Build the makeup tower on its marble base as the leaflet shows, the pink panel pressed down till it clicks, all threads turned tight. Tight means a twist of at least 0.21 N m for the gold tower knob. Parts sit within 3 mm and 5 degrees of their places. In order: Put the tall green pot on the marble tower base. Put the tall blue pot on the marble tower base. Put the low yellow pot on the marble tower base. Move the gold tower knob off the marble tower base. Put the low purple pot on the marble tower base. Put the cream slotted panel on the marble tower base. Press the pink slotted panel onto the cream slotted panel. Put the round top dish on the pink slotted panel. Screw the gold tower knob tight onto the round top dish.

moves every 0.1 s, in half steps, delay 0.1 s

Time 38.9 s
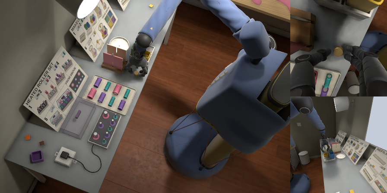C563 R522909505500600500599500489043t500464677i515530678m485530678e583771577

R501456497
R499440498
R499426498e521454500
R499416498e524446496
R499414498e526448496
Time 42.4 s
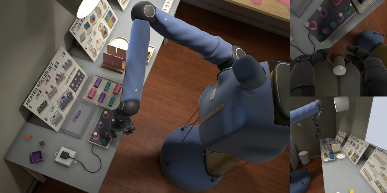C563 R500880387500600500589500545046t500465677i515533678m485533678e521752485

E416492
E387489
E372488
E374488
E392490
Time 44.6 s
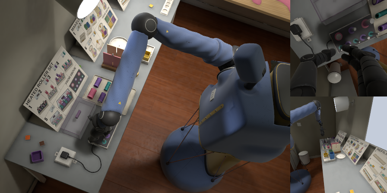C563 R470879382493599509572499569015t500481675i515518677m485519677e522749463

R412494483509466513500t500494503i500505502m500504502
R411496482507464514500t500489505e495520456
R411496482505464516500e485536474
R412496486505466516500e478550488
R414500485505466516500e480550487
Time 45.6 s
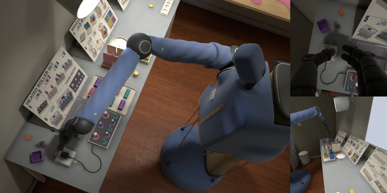C563 R421878373465593507516499599017t500479677i515519678m485519678e517764448

R415518487499466517500e486544500
R416524485498466518500e479558509
R419532486497466517500e475574516
R427548491495468515500e474578512
R437558491496474512500e479584509
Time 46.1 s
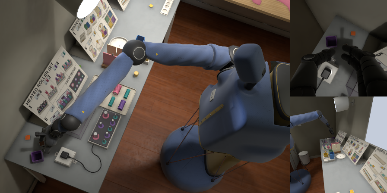C563 R397885370454588494485499599017t500479677i515519678m485519678e513778449

R460554493497484509500e482582509
R481544496497492507500e487562506
R494524499
hold
hold
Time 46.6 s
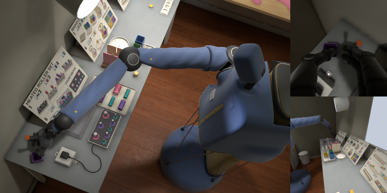C563 R387897368450585486472500596017t500479677i515519678m485519678e509792450

hold
hold
hold
R502498496
hold
hold
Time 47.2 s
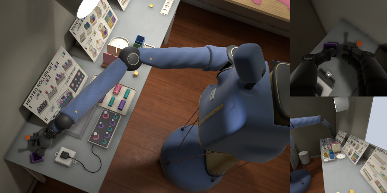C563 R387897368449585485472500596017t500479677i515519678m485519678e509792451

hold
R498512494
R492530488
R491540487
R491538489
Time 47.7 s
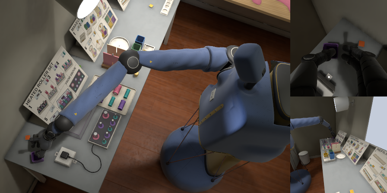C563 R386902366450585485472500596017t500479677i515519678m485519678e509796448

R493534493
R495526496e500546486
R498512501
R503504501
hold
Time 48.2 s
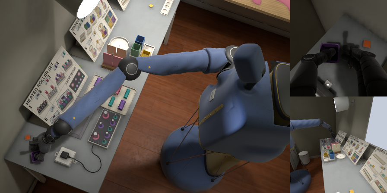C563 R384910365450585485472500596017t500479677i515519678m485519678e509804444

hold
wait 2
R501498502
hold
R503496501
hold
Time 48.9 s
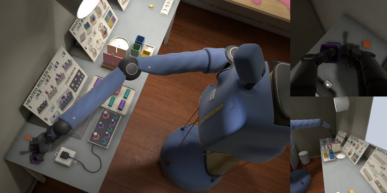C563 R383909365449585485472500596017t500479677i515519678m485519678e509804444

hold
hold
Rt500505500i500496500m500496500
hold
Rt500505500i500496500m500496500
Rt500505500i500496500m500496500
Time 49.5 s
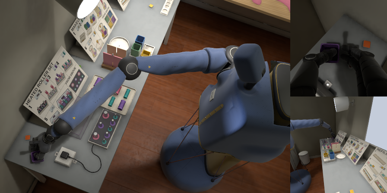C563 R384909365449585485472500596010t500484677i515516678m485516678e509804444

Rt500505500i500496500m500496500
Rt500505500i500496500m500496500
Rt500505500i500496500m500495500
Rt500501500i500495500m500495500
Rt500507497i500495498m500495498
Rt500515492i500490495m500490495
Rt500522488i500486492m500486492
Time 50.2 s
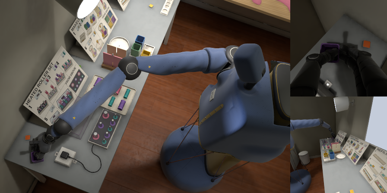C563 R384909365449585485472500596000t500489677i515511678m485511679e509804444

Rt500520489i500486493
R504486502t500520490i500485494m500485494
R511466505m500485494
R524446515
R546434527500502500500
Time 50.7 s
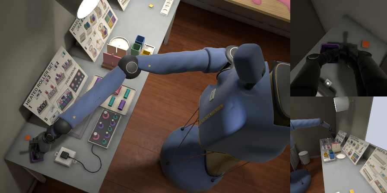C563 R384907366449585486472500596000t500491676i515510677m485511678e509801446

R565432541
R578438549500502500500
R586450554501504497500
R588458554
R590466553502504496500
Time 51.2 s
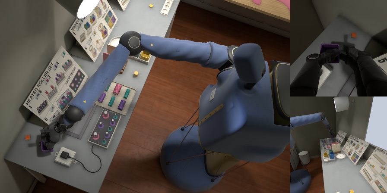C563 R401891377448584487474499597000t500491676i515510678m485511678e510781469

R591468555502504496500
R592472557501504497500
R593476558501504497500
R592478557501504497500
R592480557502504496500
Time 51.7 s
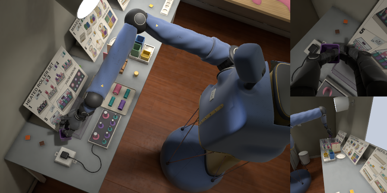C563 R425883392448584489478499597000t500491676i515510678m485511678e515768492

R593482558502504496500
R593484558501504497500
R593484558501506497500e529472562
R593484558e529472560
R593482558502504499500e532474560
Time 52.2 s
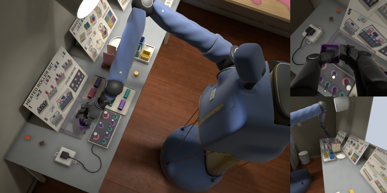C563 R450878408448585490481500598000t500491676i515510678m485511678e522760510

R593484558502504499500e532478560
R593486561501504497500e535480561
R592484560501504497500e536478558
R592484560502504499500e537478552
R589486556502504499500e537480550
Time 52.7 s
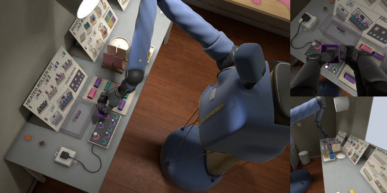C563 R474874424447585492485500599000t500491676i515510678m485511678e532752526

R578488547
R559492535
R536496522502502499500
R517498508
hold
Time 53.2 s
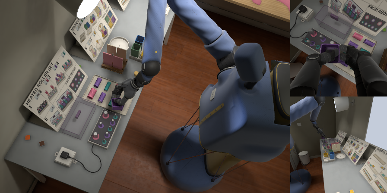C563 R492872436447584493486500599000t500491676i515510678m485511678e540748536

hold
hold
B500498493
B500493481
B500488467
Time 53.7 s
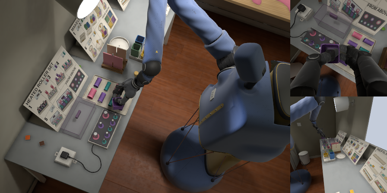C563 R493872437447585494488499599000t500491676i515510678m485511678e541748537

B500484454
B499480443
B499477435
B499475429
B499474425
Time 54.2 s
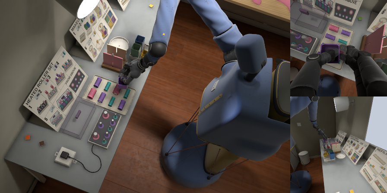C563 R501872476447585503506500600000t500491676i515510678m485511678e567748565

B499474425
B499474428
B499476433
B499479441
B499483452
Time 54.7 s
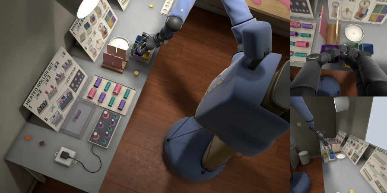C563 R527872529449585517532500595000t500491676i515510678m485511678e613748597

R498498495 B499488464
B500492478
hold
Rt500519491i500484493m500484493
hold
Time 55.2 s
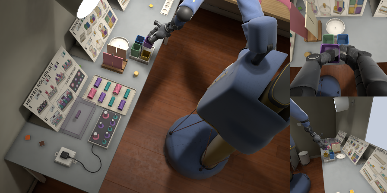C563 R541872549452585523542500591000t500491676i515510678m485511678e634748607

hold
hold
hold
hold
R506518511500498500500
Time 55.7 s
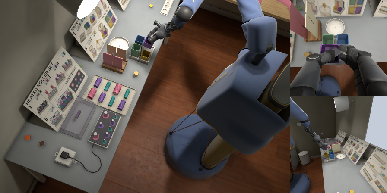C563 R541872549452585523542500591000t500491676i515510678m485511678e635748607

R512538527503496499500
R517556540503494499500
R518564543503492499500e533564548
R517568540503494499500e532566545
R510562531502494501500e527564538
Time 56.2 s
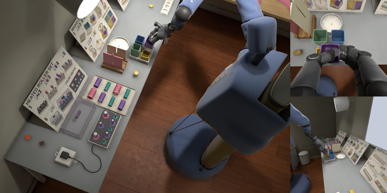C563 R544883557452585522538498592000t500491676i515510678m485511678e639758615

R504550520502496501500e516550527
R503534508
R503518499
hold
hold
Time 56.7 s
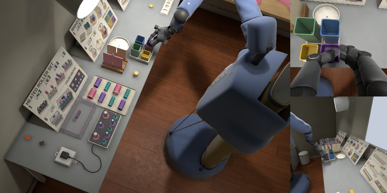C563 R546896562451585522536497593000t500491676i515510678m485511678e641768620

hold
hold
R501498498
R500498500
hold
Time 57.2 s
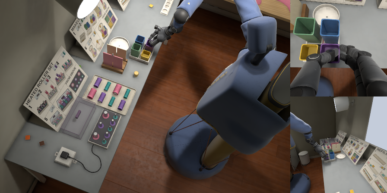C563 R546896562451585522536497593000t500491676i515510678m485511678e641768620

R501496498
hold
hold
R496506494498500499500
R494516493
R496518494
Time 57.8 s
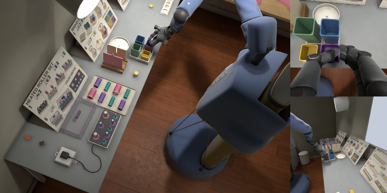C563 R545897562452585521536497593000t500491676i515510678m485511678e641769620

R499514497
R501514498
R502514496
R502514496
R499514497
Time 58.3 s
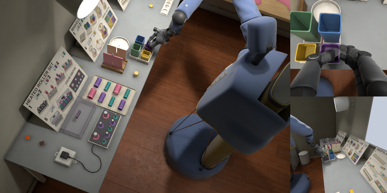C563 R545902561452585521536497593000t500491676i515510678m485511678e639773621

hold
R501500498
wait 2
Rt500514493i500488495m500488495
R501496498t500505498i500496498m500496498
Rt500499500i500501500m500501500
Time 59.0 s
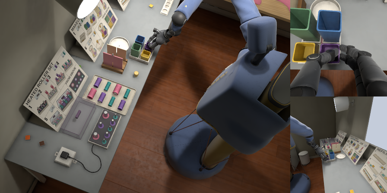C563 R545903562451585521536497593000t500491676i515510678m485511678e639775621

R499494497t500498500i500502500m500502500
R499492497t500497500i500503500m500503500
R499490497t500496500i500504500m500504500
R502482496t500490500i500508500m500508500
R502468496m500506500e515480500
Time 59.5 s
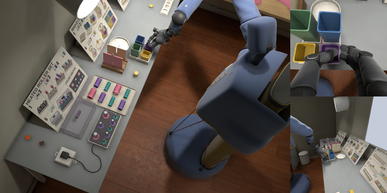C563 R545902562452585521536497593005t500487677i515514678m485514678e639774621

R498452495e517468497
R493438492499500497500e515458491
R478424481e504448482
R461416469498498495500e487442470
R446420458498496495500e470446460
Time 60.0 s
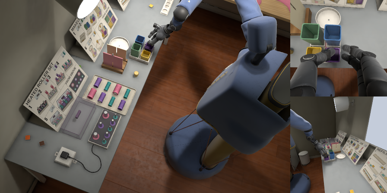C563 R543889560452585520536498593020t500478677i515520678m485520678e641764618

R436426452498496495500
R430434447498498495500
R428442446496498494500
R425448442496498494500e442474452
R421454441498496495500e438476448
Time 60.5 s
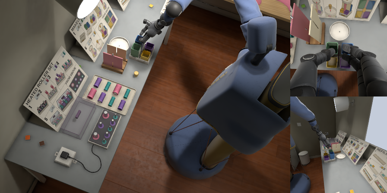C563 R526871548456588517533498594020t500478677i515521678m485520678e629751606

R418464439497496497500e434486446
R417476441497498497500
R423496448497498497500
R433514455497498497500
R454528471
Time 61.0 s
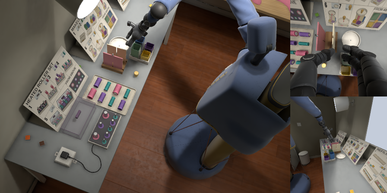C563 R504863533461591513531499595020t500478677i515521678m485520678e611747591

R474532484
R492522494
hold
hold
hold
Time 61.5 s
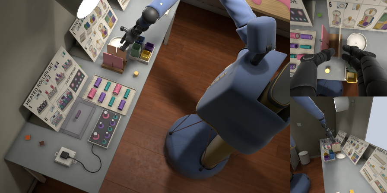C563 R497870529461591512531500595020t500478677i515521678m485520678e603752587

R496516500
R490534502500498500500
R489546504
R492544503e484528502
R493538501
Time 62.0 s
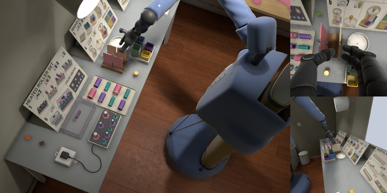C563 R496876530461591512530500596020t500478677i515521678m485520678e601756588

R495528498
R498516499
hold
hold
hold
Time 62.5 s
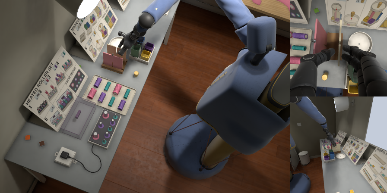C563 R494883530461591512530500595020t500478677i515521678m485520678e599760588

Rt500504500i500496500m500496500
Rt500505500
Rt500505500i500496500m500496500
Rt500505500i500496500m500496500
Rt500505500i500496500m500496500
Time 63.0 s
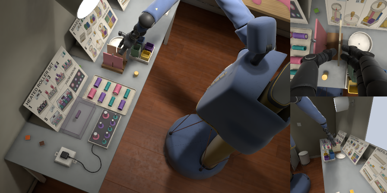C563 R495883530461591512530500595011t500483677i515517678m485516678e599760588

Rt500505500i500496500m500496500
Rt500505500i500495500m500495500
Rt500502500i500495500m500495500
Rt500504498i500498499m500498499
Rt500512494i500493496m500492496
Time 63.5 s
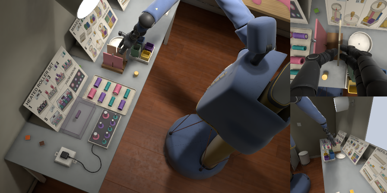C563 R495883530461591512530500595002t500487677i515512679m485512679e599760588

Rt500519490i500488494m500487494
Rt500521489i500485493m500485493
R502494496t500520490
R502480496m500485493
R499466497
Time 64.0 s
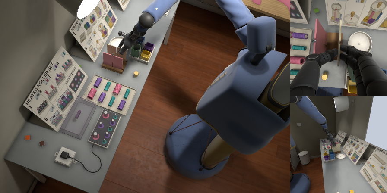C563 R495882530461591512530500595000t500490676i515511677m485511677e599760588

R499458497
R502452496500502500500
R508434497500508500500
R513416501503516499500
R517410501503526499500e515442472
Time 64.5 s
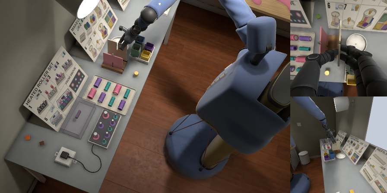C563 R496869531461591514534500594000t500490676i515511677m485511677e602753587

R520410500503534499500e509442465
R523412502501538498500e507446464
R524414504501538498500e507450464
R526418505503538499500e508452462
R526420505503538499500e511440450
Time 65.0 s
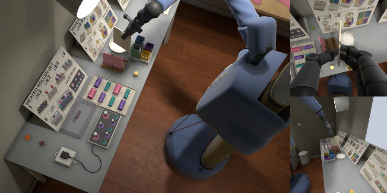C563 R502846532468591525561500579000t500490676i515511677m485511677e606738579

R529422504503538497500e525410426
R531420505502536496500e536390404
R533420504501536498500e547390396
R538420508503538499500e544408406
R544428513503538499500e537436431
